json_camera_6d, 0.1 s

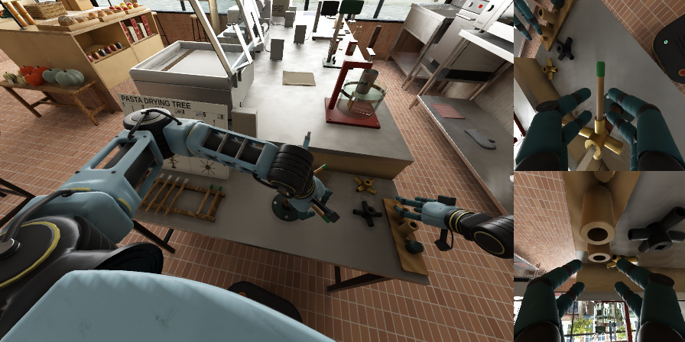R 497 109 558, 3 -9 100, -100 -3 2, 45, tips 18 -31 131, 19 31 131, -19 30 131, -19 -30 131. L 152 89 473, 43 42 80, -72 69 3, 22, tips 19 19 132, 19 -19 131, -19 -19 131, -19 19 131. Base. Camera 1372, 0 -63 -78
{"right": {"position": [0.497, 0.109, 0.558], "rotation": [-0.029, 0.996, 0.089, -0.999, -0.031, 0.025], "gripper": 0.045, "thumb": [0.018, -0.031, 0.131], "index": [0.019, 0.031, 0.131], "middle": [-0.019, 0.030, 0.131], "ring": [-0.019, -0.030, 0.131]}, "left": {"position": [0.152, 0.089, 0.473], "rotation": [0.543, 0.588, -0.600, -0.721, 0.692, 0.026], "gripper": 0.022, "thumb": [0.019, 0.019, 0.132], "index": [0.019, -0.019, 0.131], "middle": [-0.019, -0.019, 0.131], "ring": [-0.019, 0.019, 0.131]}, "base": [0.000, 0.000, 0.000]}

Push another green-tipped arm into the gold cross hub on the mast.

{"right": {"position": [0.497, 0.109, 0.558], "rotation": [-0.029, 0.996, 0.089, -0.999, -0.031, 0.024], "gripper": 0.045, "thumb": [0.018, -0.031, 0.131], "index": [0.019, 0.031, 0.131], "middle": [-0.019, 0.031, 0.131], "ring": [-0.019, -0.030, 0.131]}, "left": {"position": [0.166, 0.071, 0.441], "rotation": [0.660, 0.524, -0.538, -0.652, 0.755, -0.065], "gripper": 0.022, "thumb": [0.019, 0.020, 0.132], "index": [0.019, -0.020, 0.131], "middle": [-0.019, -0.019, 0.131], "ring": [-0.019, 0.019, 0.132]}, "base": [0.000, 0.000, 0.000]}
